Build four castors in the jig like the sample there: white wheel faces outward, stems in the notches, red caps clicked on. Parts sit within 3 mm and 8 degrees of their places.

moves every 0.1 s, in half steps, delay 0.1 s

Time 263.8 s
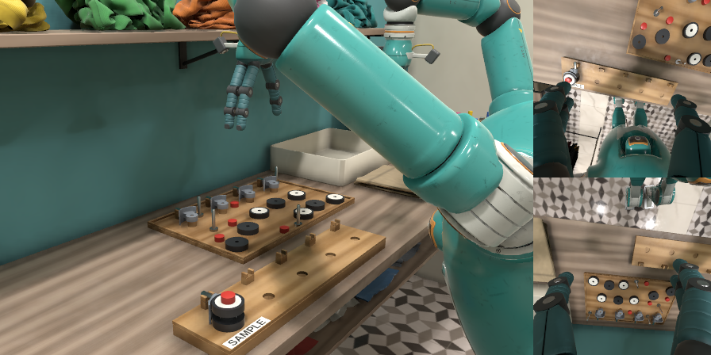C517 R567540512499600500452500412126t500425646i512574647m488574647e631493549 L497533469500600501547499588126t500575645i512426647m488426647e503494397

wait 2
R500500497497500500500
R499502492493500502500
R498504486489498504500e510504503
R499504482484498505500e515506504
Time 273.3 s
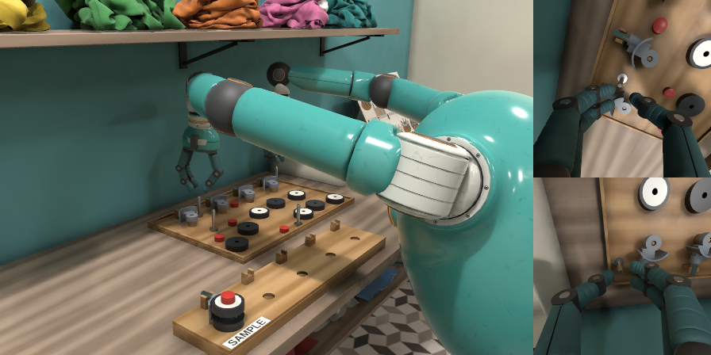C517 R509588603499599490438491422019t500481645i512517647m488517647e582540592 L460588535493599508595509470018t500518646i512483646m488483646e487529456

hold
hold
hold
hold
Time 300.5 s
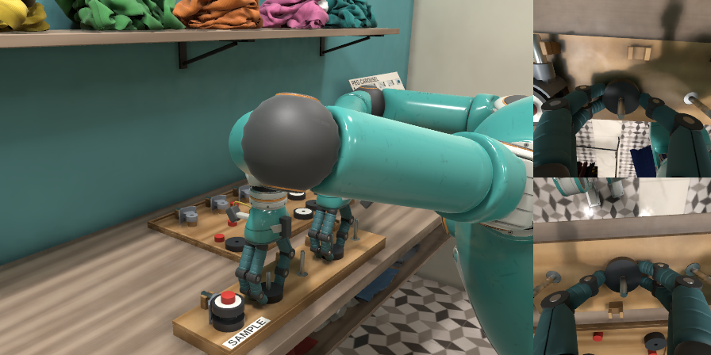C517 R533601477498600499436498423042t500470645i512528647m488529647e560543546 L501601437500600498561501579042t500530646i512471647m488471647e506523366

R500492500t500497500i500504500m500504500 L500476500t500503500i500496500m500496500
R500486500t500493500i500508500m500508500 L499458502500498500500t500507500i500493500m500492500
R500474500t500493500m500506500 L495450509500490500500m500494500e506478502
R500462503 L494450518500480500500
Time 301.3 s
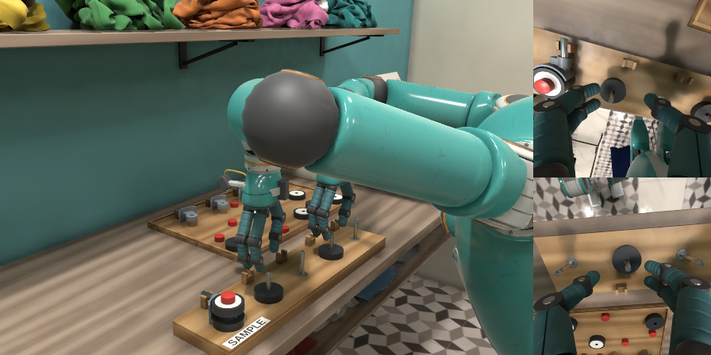C517 R533589480498600499434498425058t500462645i512537647m488537647e562537548 L499588443501600499541501591058t500538645i512463646m488463647e506518370

R498488554500514500500 L489496537500464500500
R500494556500514500500e531492539 L487500536500464500500
R500498556500516500500e533492539 L487502536500464500500e491490538
R499500557500516500500 L489502534500464500500
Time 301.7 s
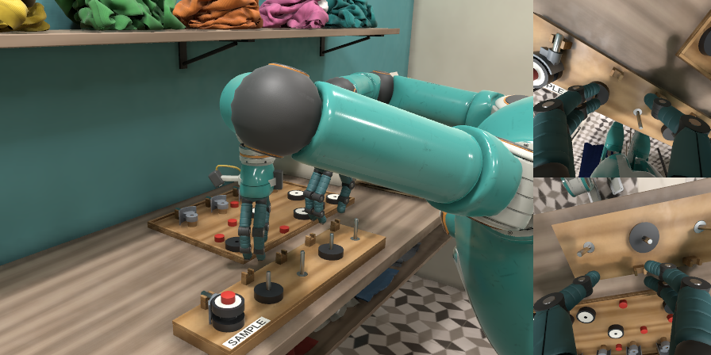C517 R533587492498600499426498432058t500462645i512537647m488537647e568535557 L497587451501600498514501599058t500538645i512463646m488463647e503517378

R499502557500514500500 L490500535499464502500
R499504557500514500500 L490504535499464502500
R498502554500514500500 L487504536500464500500
R498502554500514500500 L487504536500464500500
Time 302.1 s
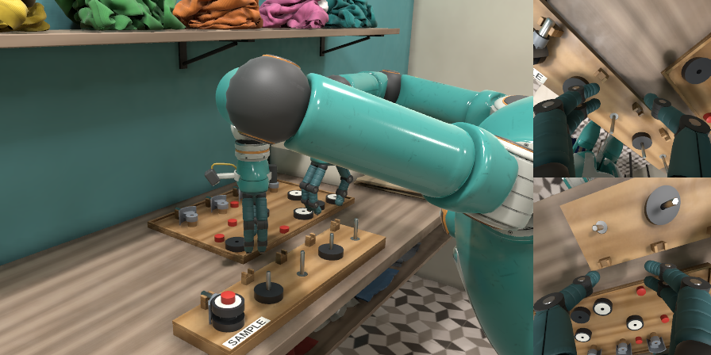C517 R533587505497600499419497441058t500462645i512537647m488537647e575535565 L494587459501600498486502599058t500538645i512463646m488463647e501516386

R499504557500516500500 L487504536502466501500
R499504557500516500500 L489504534502466501500
R500506556500514500500 L489504534500464500500
R500508556501514498500 L489504537499464502500e498494542
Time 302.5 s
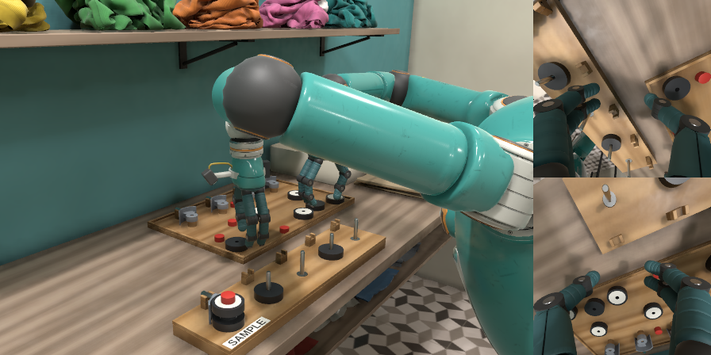C517 R533588517497600499413497451058t500462645i512537647m488537647e583536571 L492588467502600499460501592058t500538645i512463646m488463647e500516394

R499506557501514498500 L489506537499464502500e499494540
R500506556500514500500 L489506534500464500500
R500508556500516500500 L489508534500464500500
R498510554500516500500 L489508534500464500500
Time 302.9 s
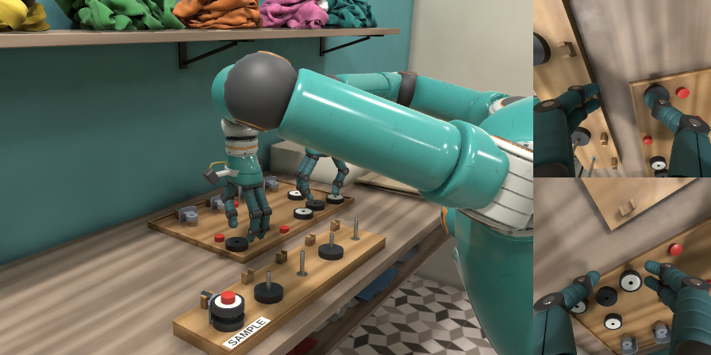C517 R533590530498600499408498461058t500462645i512537647m488537647e590537576 L489589475502600499437502577058t500538645i512463646m488463647e499516402

R497510556500514500500e529498515 L487508536500464500500
R500508556500514500500e532494514 L487508536499464502500
R500508556500514500500 L489508534500466503500
R498510554502514501500 L490506535502464501500
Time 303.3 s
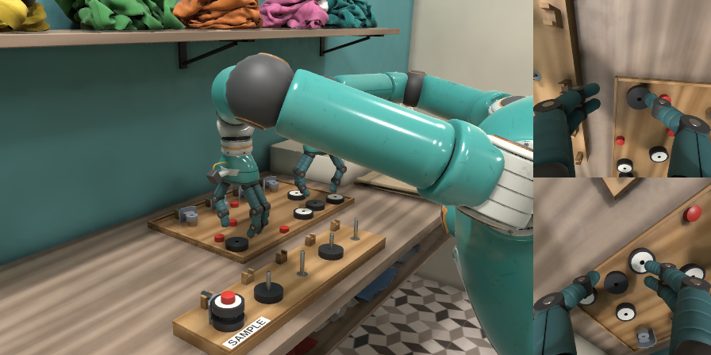C517 R533591542498600499404498471058t500462645i512537647m488537647e597537580 L487591483502600499418502557058t500538645i512463646m488463647e499517411

R498514549500514500500 L490512533500464500500
R500508543500512500500 L489510534500466500500
R501510528500508500500 L491512531500470500500
R501510516 L492514524500476500500
